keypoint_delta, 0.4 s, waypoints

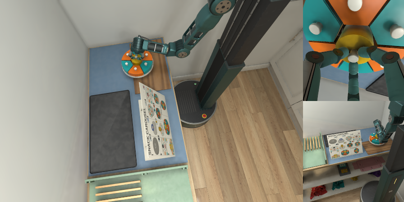R -172 989 737, -23 97 3, -6 2 -100, 21, tips 0 -19 152, 16 9 152, -17 10 153. Base. Camera 1117, -6 93 37, 100 6 0

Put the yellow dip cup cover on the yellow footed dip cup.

R500459481499499506503499490t500497500i504502500m497502500 B500500500
